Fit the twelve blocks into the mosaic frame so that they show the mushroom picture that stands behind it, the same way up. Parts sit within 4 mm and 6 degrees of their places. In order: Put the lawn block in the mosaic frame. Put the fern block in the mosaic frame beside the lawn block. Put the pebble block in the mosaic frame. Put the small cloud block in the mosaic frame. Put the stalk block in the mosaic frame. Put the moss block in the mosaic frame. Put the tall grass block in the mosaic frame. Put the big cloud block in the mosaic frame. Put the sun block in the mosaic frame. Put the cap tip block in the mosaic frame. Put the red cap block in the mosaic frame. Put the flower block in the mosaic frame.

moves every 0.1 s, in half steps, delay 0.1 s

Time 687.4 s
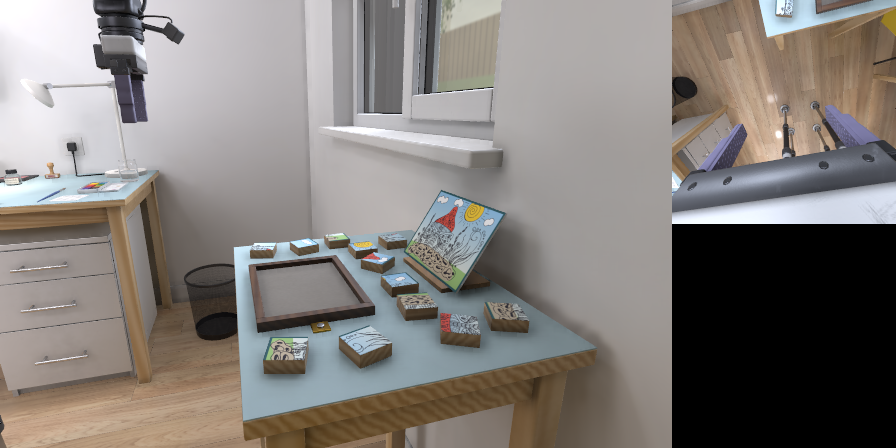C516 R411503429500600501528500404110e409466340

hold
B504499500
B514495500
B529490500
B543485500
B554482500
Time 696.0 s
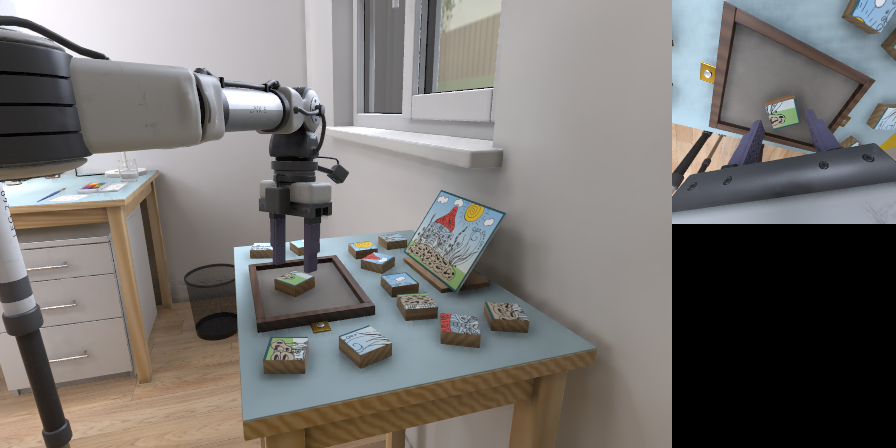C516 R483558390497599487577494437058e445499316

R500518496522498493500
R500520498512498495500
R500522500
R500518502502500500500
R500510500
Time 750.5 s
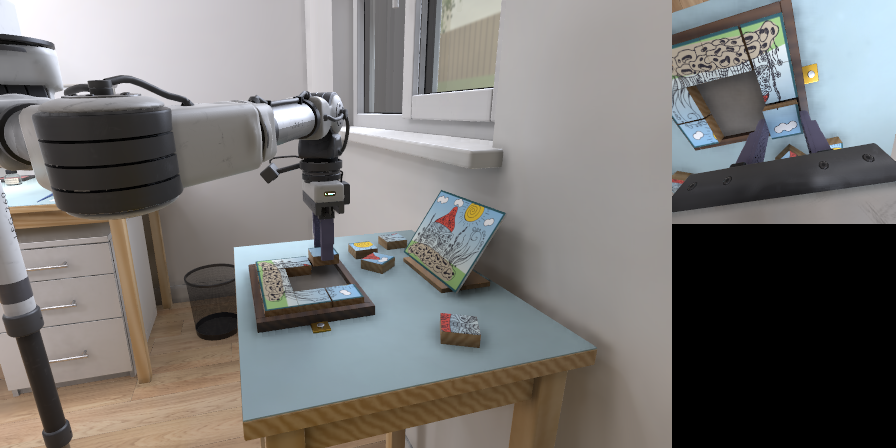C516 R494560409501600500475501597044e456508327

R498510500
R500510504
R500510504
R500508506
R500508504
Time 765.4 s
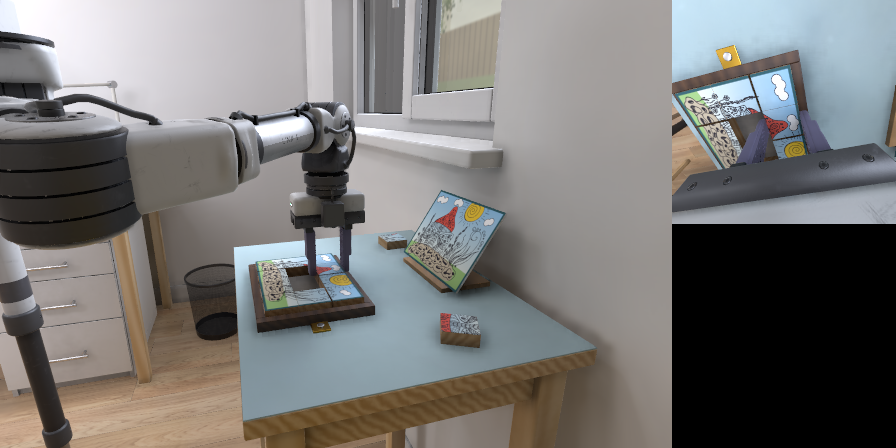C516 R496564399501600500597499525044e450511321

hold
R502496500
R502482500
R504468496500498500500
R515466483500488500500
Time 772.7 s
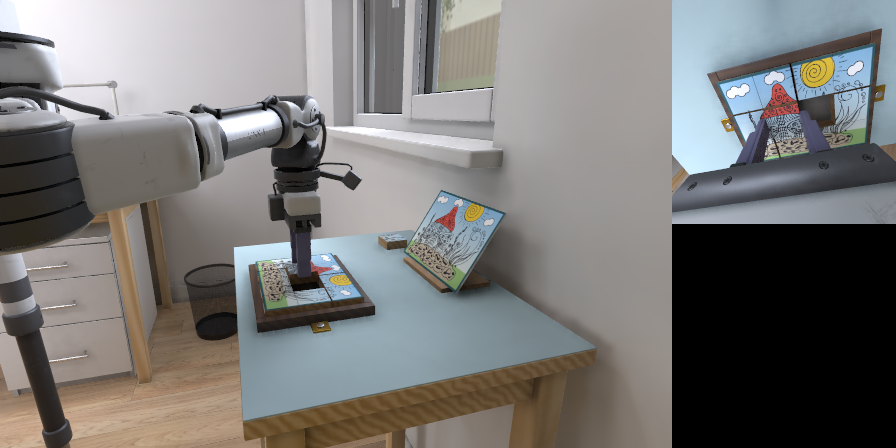C516 R485562396501600500526500403044e443511315

R500502500
hold
hold
R500500500500500500514
hold
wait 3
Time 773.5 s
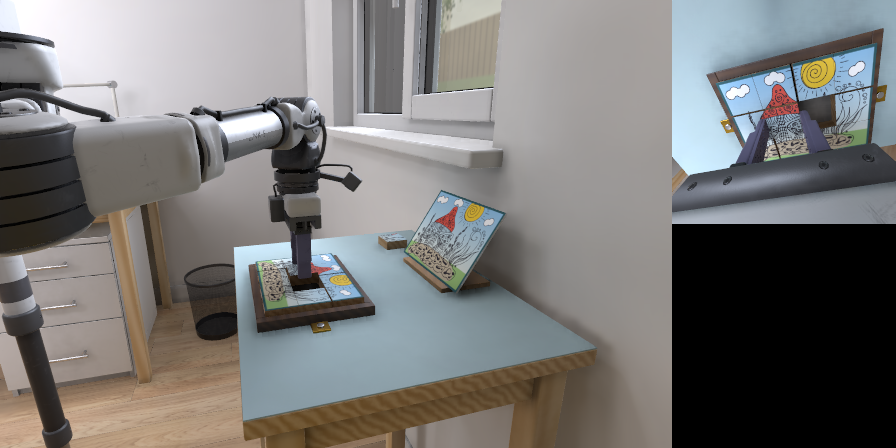C516 R485562396501600500525500403044e443511316

hold
R500496500
R500480500
R502468504
R517472517
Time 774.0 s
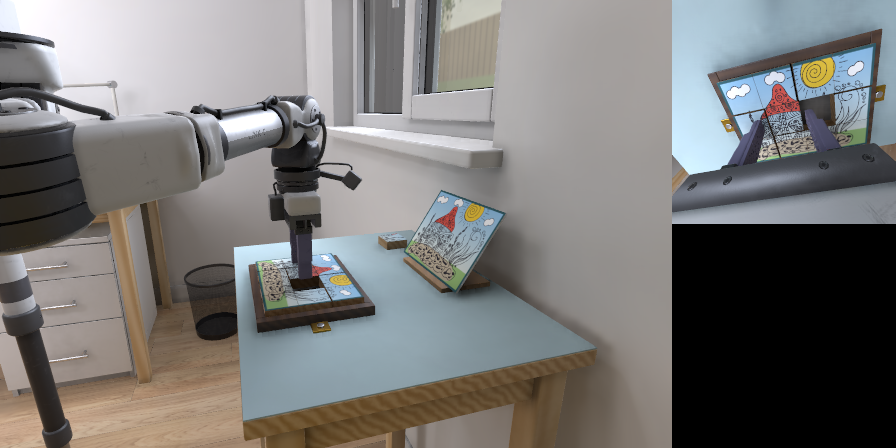C516 R485561396500600500525500403058e443510316

R536486536502500498500
R562494565502498496500e565488557
R583498586502496494500e580490578
R594498599502496494500e585488591
R594500599502498494500e577492596
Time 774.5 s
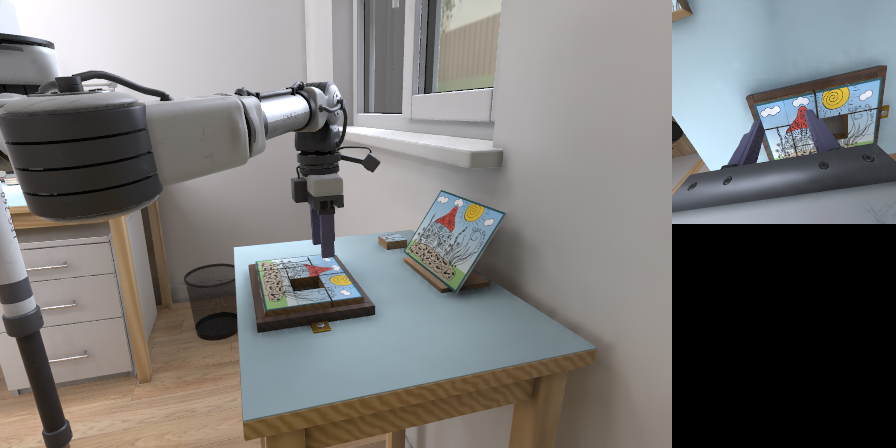C516 R496557408503600501527500404058e455507326

R594504599502498494500e570498600
R596504599502496492500e562494603
R591508597502496492500e554498605
R585514587502498492500e541504596
R564514567e528502575
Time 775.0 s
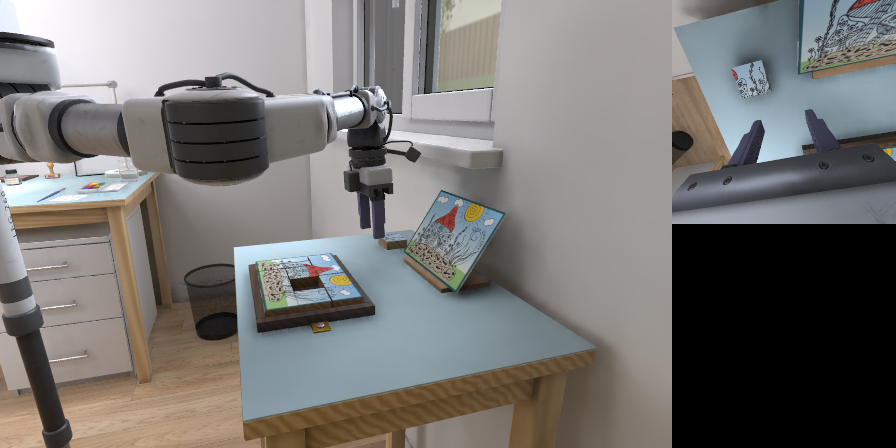C516 R519557433508600502529499404058e472506352

R542514542502498496500
R521508519
hold
hold
hold
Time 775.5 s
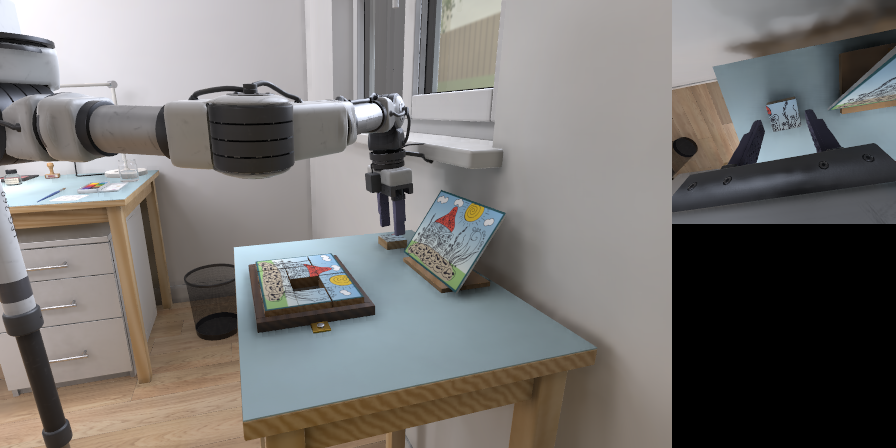C516 R529559443510599503530500405058e476506363

R500504500
R500512500
R500522500
R502524500
R502520500
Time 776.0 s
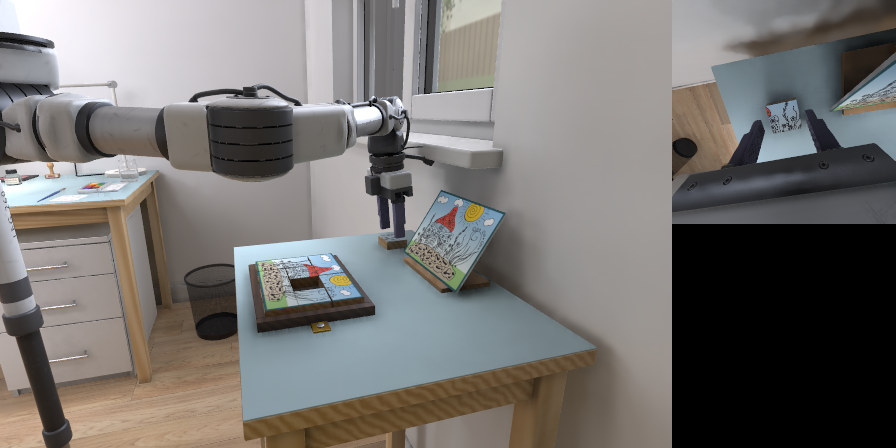C516 R529561443510599503530500405058e476508363

hold
hold
hold
R500500500500500500478
hold
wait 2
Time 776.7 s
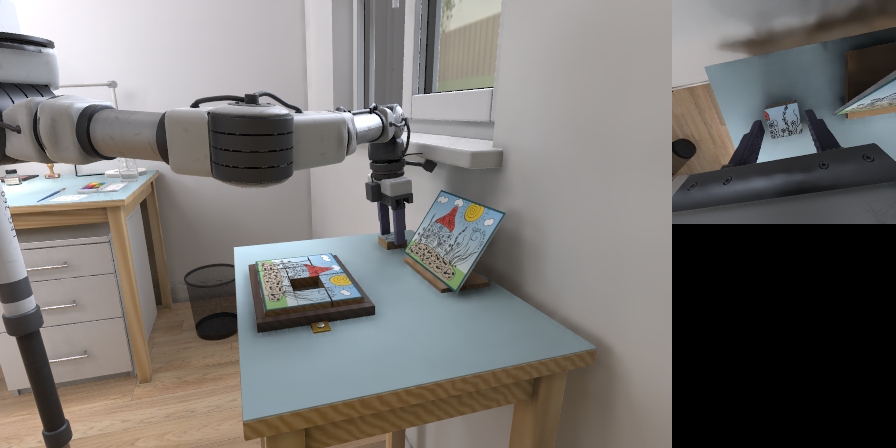C516 R529564443510599503530500405058e476509363

hold
hold
R500496500
R498476500
R496454496
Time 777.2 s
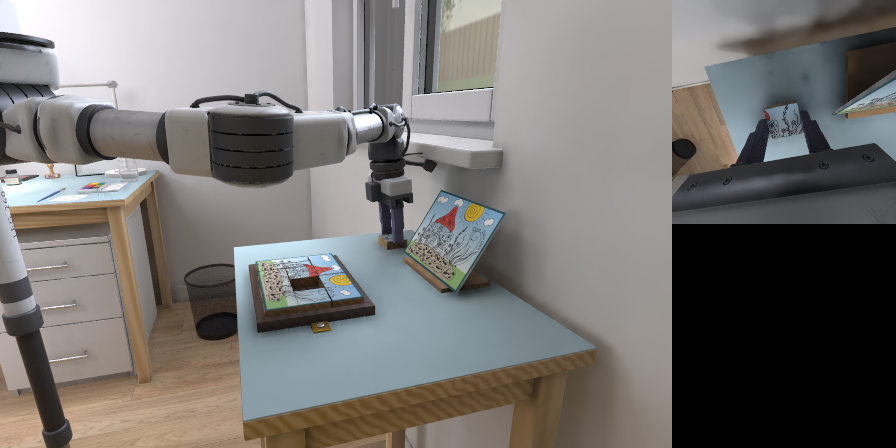C516 R529564443510599503530500405044e476509363

R485452483
R474464463e486478455
R454478436500502500500
R439486413
R428494400500504502500
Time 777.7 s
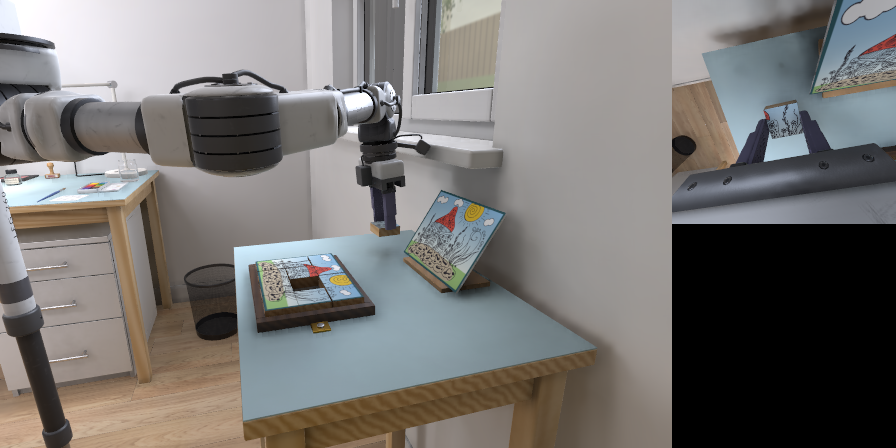C516 R522555434511599503529500404044e473504355

R426498398e438502393
R426498398500502502500
R426498398500502500500
R426500400
R428504400500502502500e411508417
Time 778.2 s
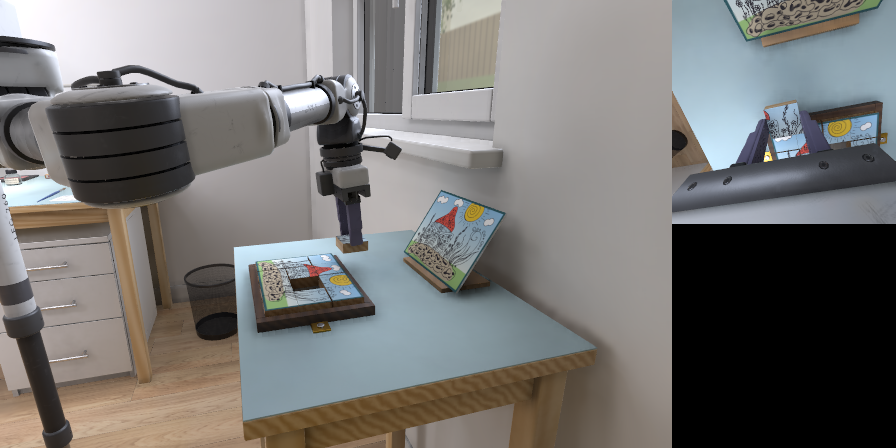C516 R505554408511599503527500404044e458506329

R431508402498502502500e406504421
R435512407498504502500e404506429
R448516431
R468512456
R485508479
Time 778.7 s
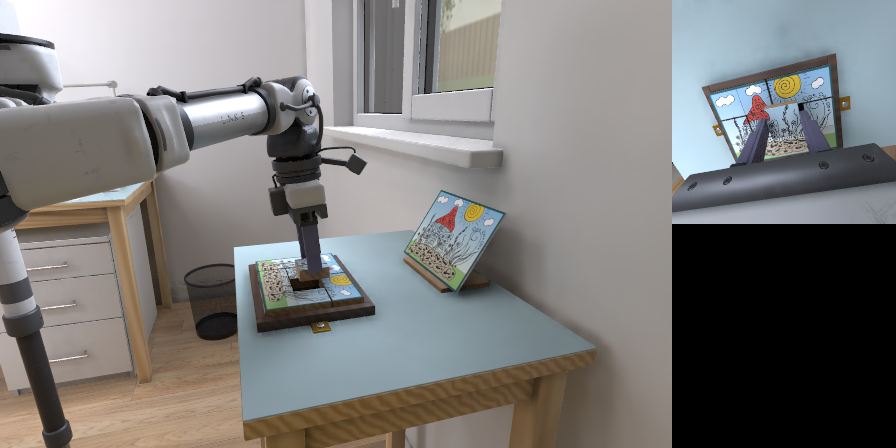C516 R490557386510599503525500403044e435509310

R496504492500500500500
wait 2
R500500500
R500502500
R500506500
R500508500
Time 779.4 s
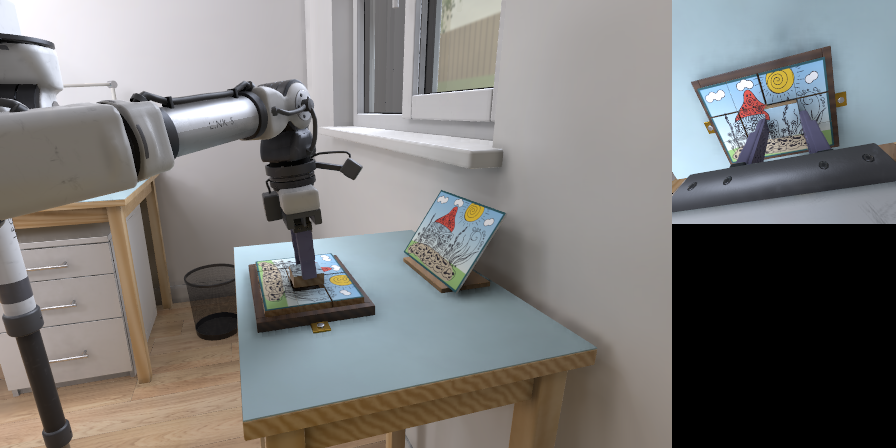C516 R488558385510599502525500403044e432510308

R500510500
R500510500
R500510500
R500510500
R500510500
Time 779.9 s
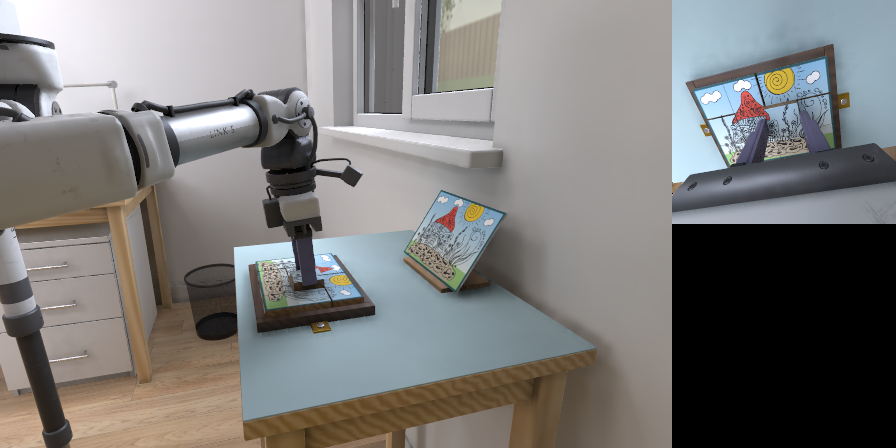C516 R488560385510599502525500403044e432511308

R500508500
R500508500
hold
hold
hold
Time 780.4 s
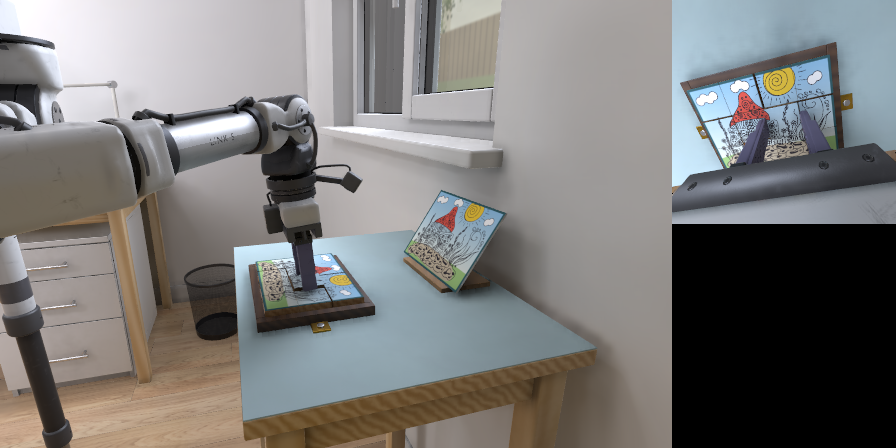C516 R488562385510599503525500403044e432512308

R500500500500500500521
hold
hold
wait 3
R500498500
R500482500
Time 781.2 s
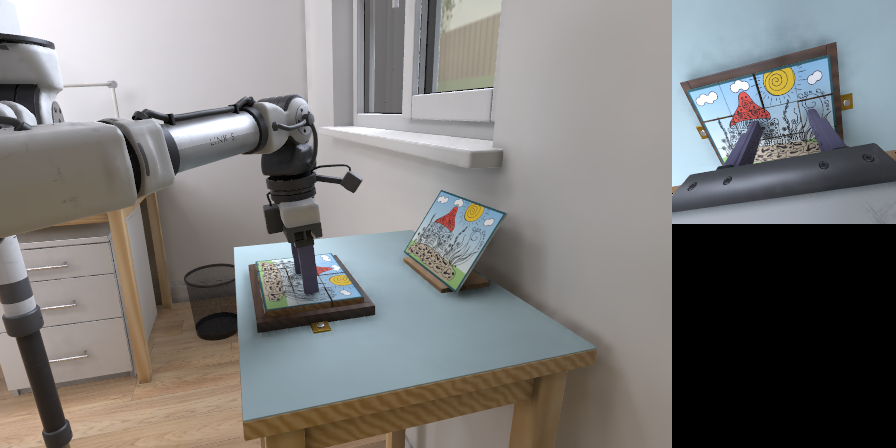C516 R488562385510599503525500403065e432512308

R500462500
R498434498e504462500
R494412496e502450498
R488394495
R482394495e494442496
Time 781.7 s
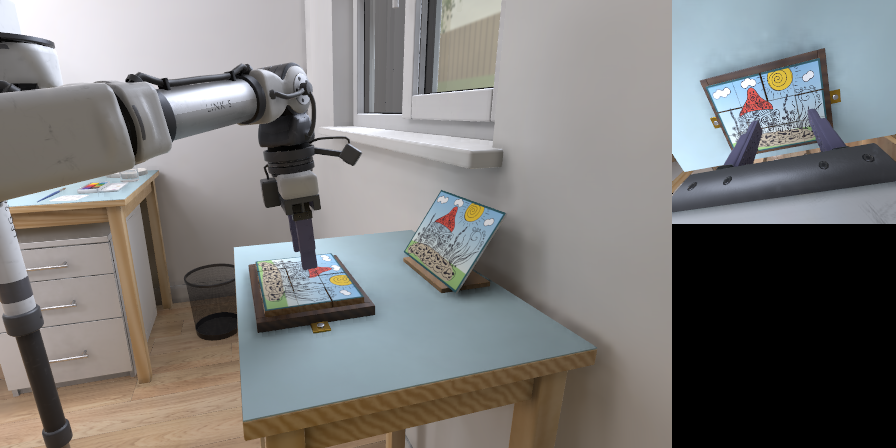C516 R488550384510599503525500403065e432505308

R480406493e484422497
R482430493e480426497
R488464497e486458499
R496486500
hold
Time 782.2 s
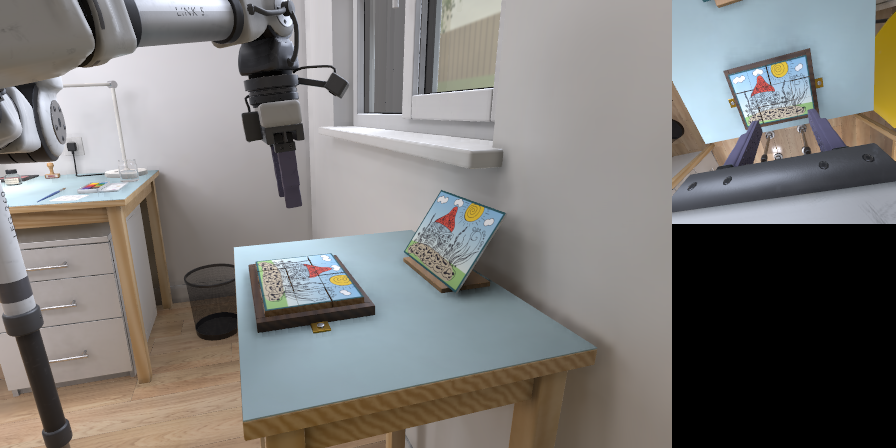C516 R484530383510599503525500403065e429490307

hold
hold
hold
hold
hold
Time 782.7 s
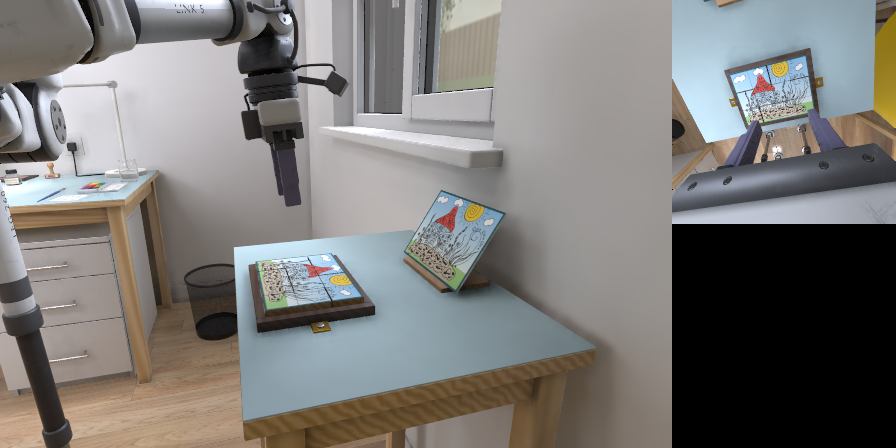C516 R484530383510599503525500403065e429490307

hold
hold
hold
hold
hold
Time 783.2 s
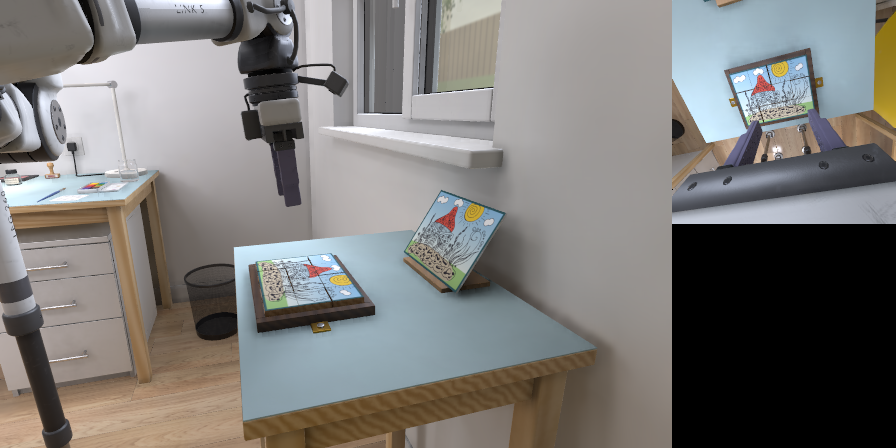C516 R484530383510599503525500403065e429490307

done
